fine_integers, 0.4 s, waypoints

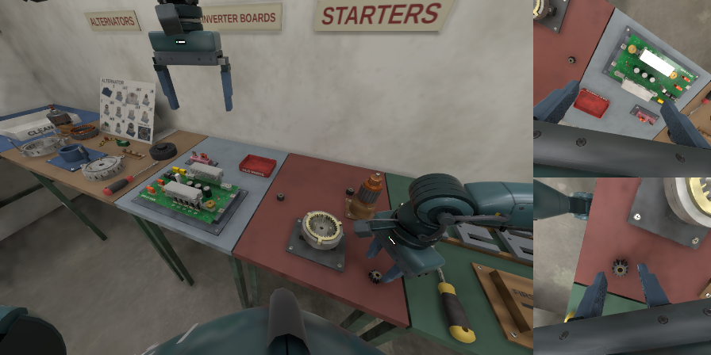R 315 -228 64, 0 0 -100, 96 28 0, 42. L 498 179 343, 0 0 -100, 0 100 0, 110. Base. Camera 114 7 463, 77 6 -63, 8 -100 0
31465,-22826,6434,-18878,-25068,-44,4248,49801,17902,34348,-13,31414,-5,11000,0,0,0

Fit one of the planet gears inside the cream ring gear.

31080,-23604,3543,-18739,-25192,13,4248,49819,17926,34326,-14,31413,1,11000,-5,-2,0
